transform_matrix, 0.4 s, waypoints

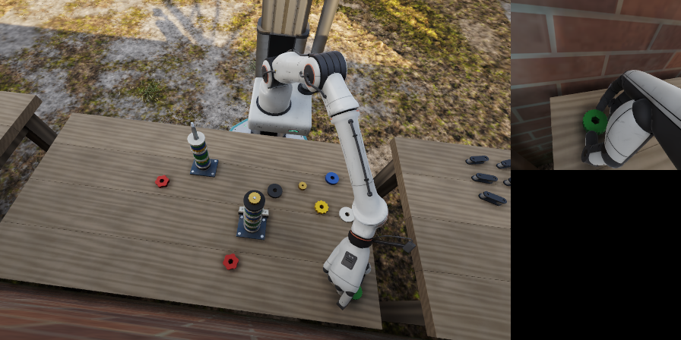R 842 314 10, 25 34 -90, 81 -59 0, 27, tips 23 33 158, 23 100 160, 9 62 93, -14 58 83, -30 58 75. Base. Camera 922 -24 853, -49 -2 -87, -11 99 4
matrix: 0.530 0.810 0.252 0.842 0.733 -0.587 0.344 0.314 0.426 0.003 -0.905 0.010; gripper: 0.027; thumb: 0.023 0.033 0.158; index: 0.023 0.100 0.160; middle: 0.009 0.062 0.093; ring: -0.014 0.058 0.083; little: -0.030 0.058 0.075
base: 0.000 0.000 0.000

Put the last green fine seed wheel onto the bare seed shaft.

matrix: 0.524 0.814 0.249 0.806 0.738 -0.580 0.345 0.283 0.426 0.003 -0.905 0.071; gripper: 0.012; thumb: 0.024 0.041 0.156; index: 0.024 0.093 0.158; middle: 0.009 0.063 0.090; ring: -0.014 0.059 0.080; little: -0.030 0.059 0.073
